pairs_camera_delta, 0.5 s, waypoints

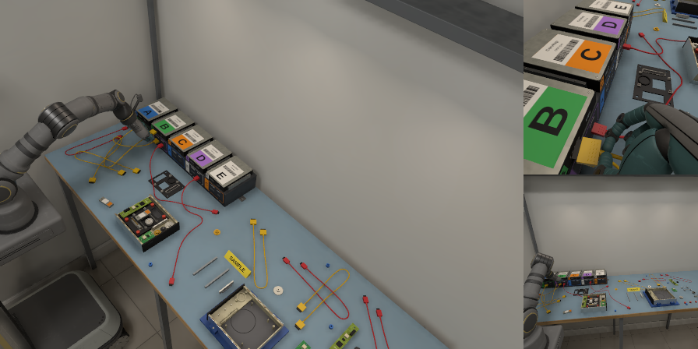R -452 -157 1665, 15 17 98, 49 84 -22, 0, tips 15 31 91, 18 42 92, 5 38 54. Base. Camera 1203, 10 -69 -72

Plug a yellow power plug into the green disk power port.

position x=+1 y=-5 z=+4 rotation rx=-1.0 ry=+0.7 rz=+1.6 grip=+1 thumb thumb_x=+0 thumb_y=+9 thumb_z=-4 index index_x=-1 index_y=-8 index_z=-5 middle middle_x=+0 middle_y=+0 middle_z=-1 | base forward=+0 left=+0 turn_left=+0.0
